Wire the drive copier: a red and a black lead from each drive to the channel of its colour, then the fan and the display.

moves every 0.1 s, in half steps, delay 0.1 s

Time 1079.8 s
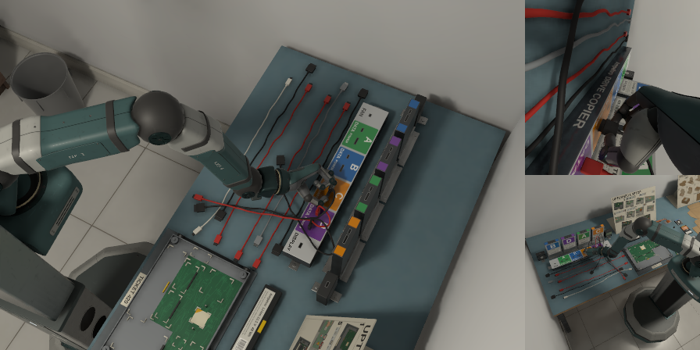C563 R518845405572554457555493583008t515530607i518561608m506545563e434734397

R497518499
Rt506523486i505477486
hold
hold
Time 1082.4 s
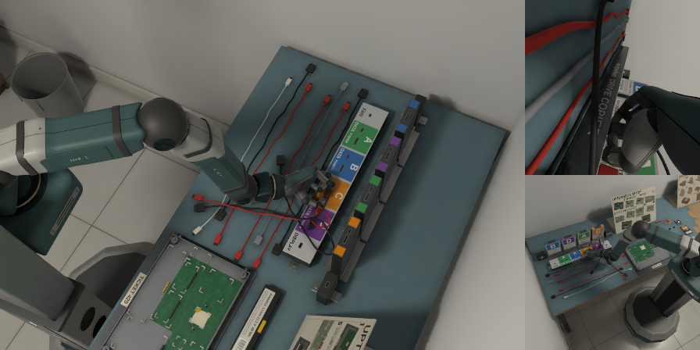C563 R517848406576550458555486582006t512532606i518562608m506545563e435740398

R496518500499500503500
hold
hold
hold
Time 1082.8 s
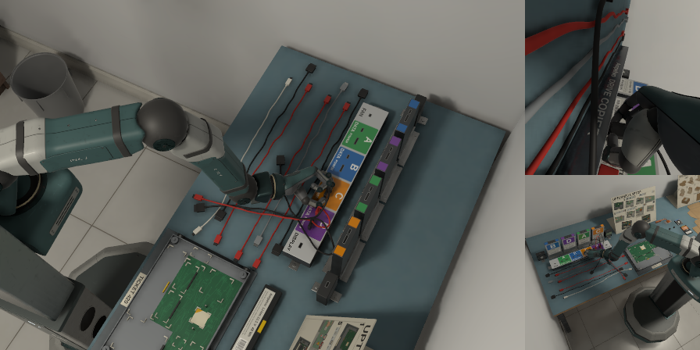C563 R517848406576550458555485582006t512532606i518562608m506545563e435739398

hold
hold
hold
R497514499500500504500t509524485i506475483
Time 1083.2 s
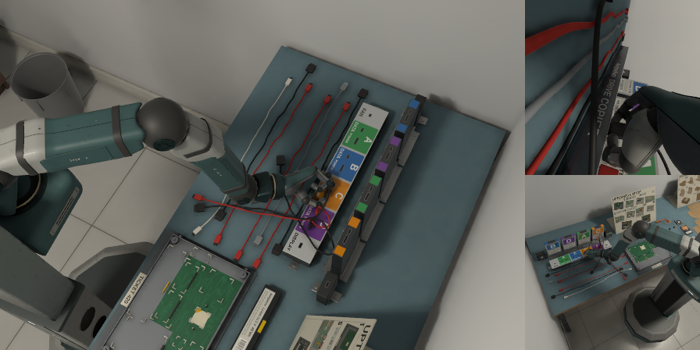C563 R517848406576550458555485582006t512532606i518562608m506545563e435739398

R499508498501502506500t508520488i505478486m500500499
R501504497503502508500t508516491i504481489
R501502497503502505500t505511495i502487494
R502502499t502504498i501495498m500500501
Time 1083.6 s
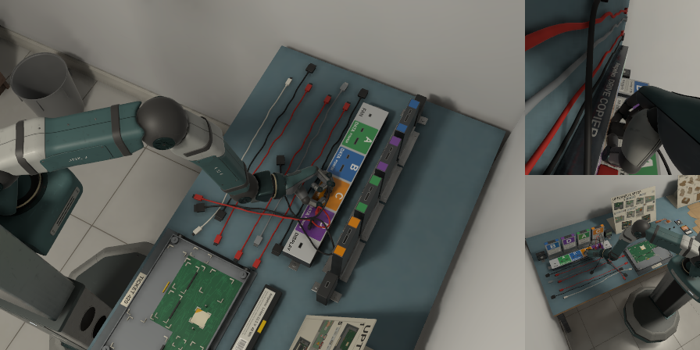C563 R517848406573554458556486581007t513532606i518562608m506545562e434737398

Rt499499500i500501500m500500501
Rt499497500i500502500
Rt499495500i500504500
Rt502493501i499506499m500499505
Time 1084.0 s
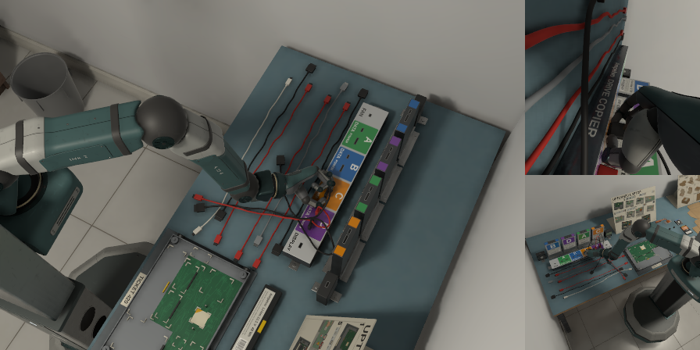C563 R517848406573554459557486581010t511530607i518564608m506545563e434737398

Rt505492501m500498507
Rt507492500i500502499m500498507
R499504498501500502500t507491500m500500506
Rt506490500i500499500m500500505
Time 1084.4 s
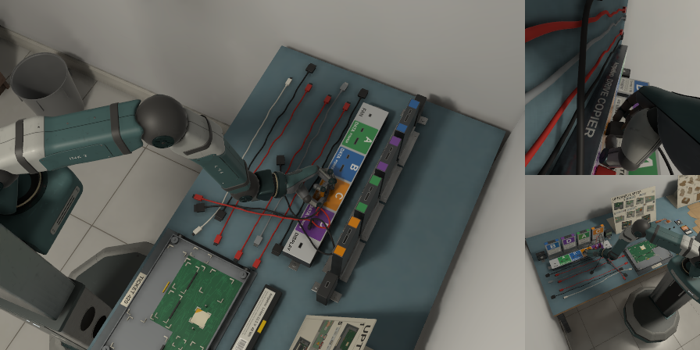C563 R517847406573554458557486581012t515529606i517569608m506543570e434737397

R496508500t505489500
Rt504488501m500500504
Rt500492502i500497499m500500501
Rt499497501i501494498m500500497
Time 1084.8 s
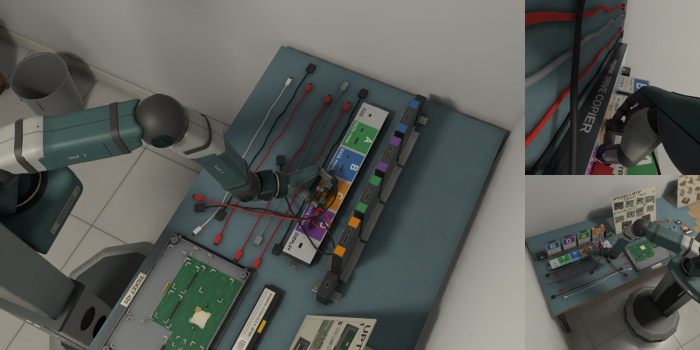C563 R518847405572554457557487581010t519531604i517569608m506543575e434736397

Rt499500500i502491496
hold
Rt499495501i501491497m500500497
R497512514t499493502i501493498m500500497
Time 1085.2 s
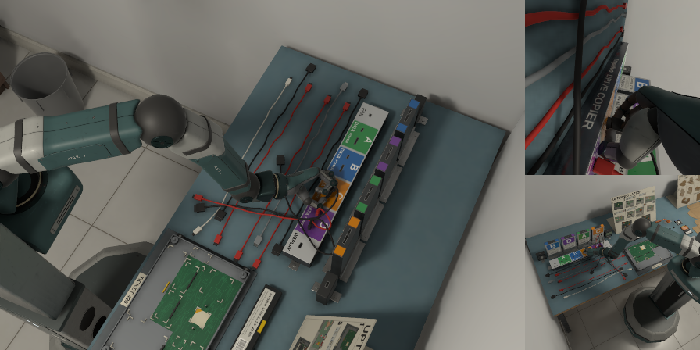C563 R517847404572555457558487580007t519535604i517571608m506543571e434736396

Rt498491502i500494499m500500497
R495512515i500495499m500500497
Rt498490502i500496499m500500497
Rm500501498
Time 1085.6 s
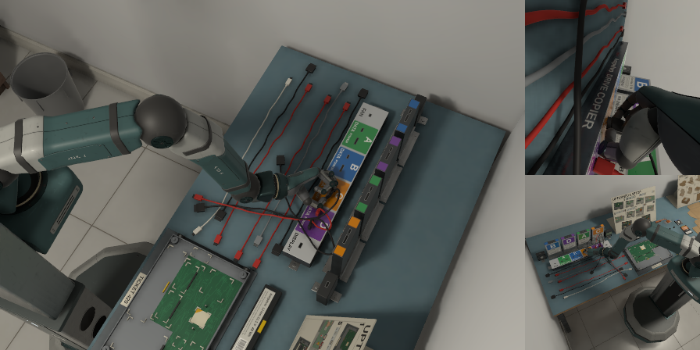C563 R517847404572555457558487580007t518535603i517571609m506544568e434736396

Rt499489503m500500501
hold
Rt498491503i501493498m500500501
Ri501492497m500501498
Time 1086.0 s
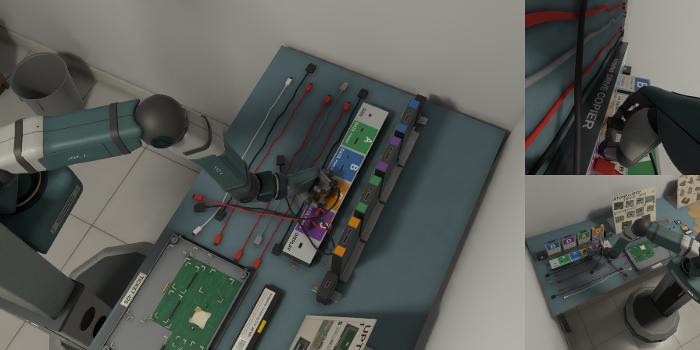C563 R517847404572555457558487580007t519535603i516572609m506544568e434736396

Rt498492502m500500497
R497512518t499493501i502490496m500500497
R496510521t499495501i502488496m500500498
R498508523m500501498
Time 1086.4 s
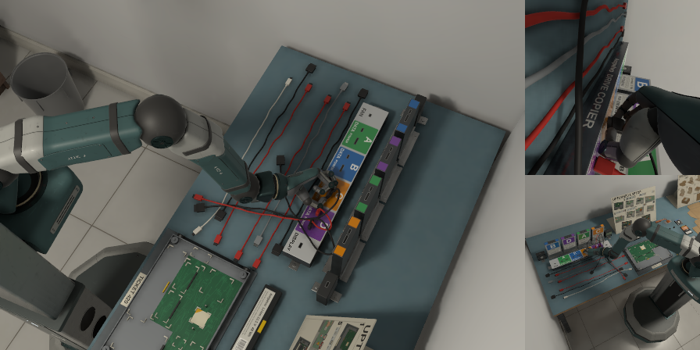C563 R517847404572555457558487580007t518536603i517572608m506544565e434736396

R497506525502496499500
R496506524502496499500
R495506522
Rt501504499i501491498
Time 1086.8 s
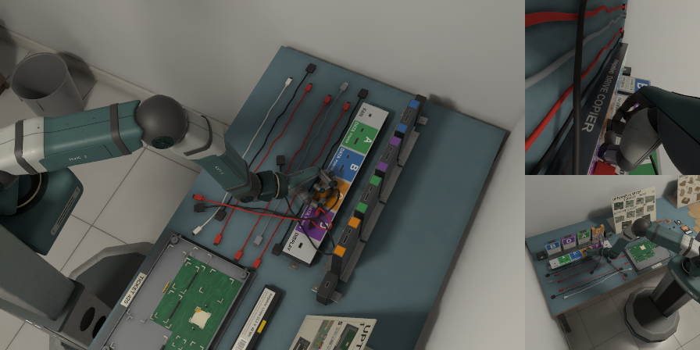C563 R518847405572555458557487581009t517531605i518566607m506545563e434736397

R497502514t502508498
R497502511t502509497
Rt502510496i501493498
R498502501
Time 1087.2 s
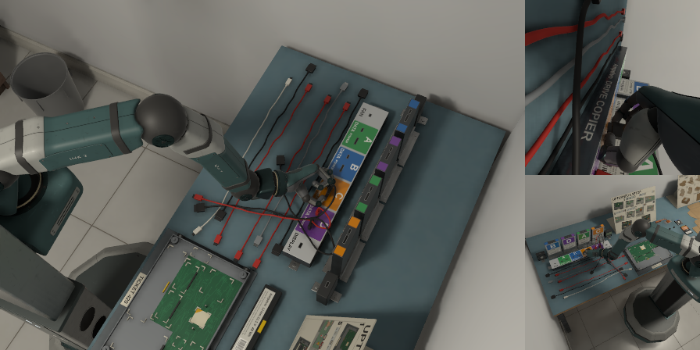C563 R517848407573555459556486582009t517530606i518564607m506545563e434736398

Rt502509496
R501502497t502508497
R503496501
R505482509500500500500
